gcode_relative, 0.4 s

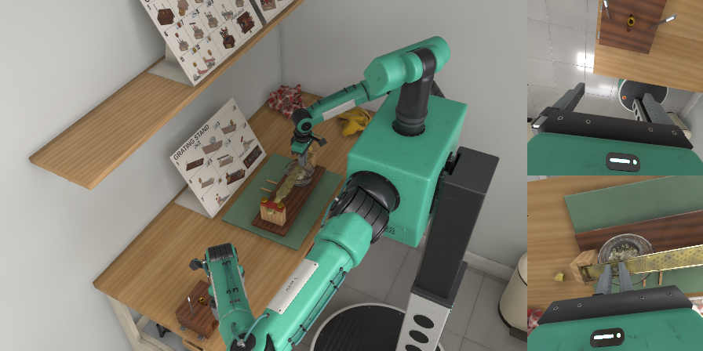R 515 -313 112, 0 0 -100, -6 100 0, 14. L 378 406 201, -1 0 -100, 1 -100 0, 110. Base. Camera -179 1010 1483, 40 -60 -69, -86 -51 -6

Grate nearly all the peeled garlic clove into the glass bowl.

T1 G91 G1 X0.7 Y-9.5 Z0.0 A0.0 B0.0 C0.0 S12.1
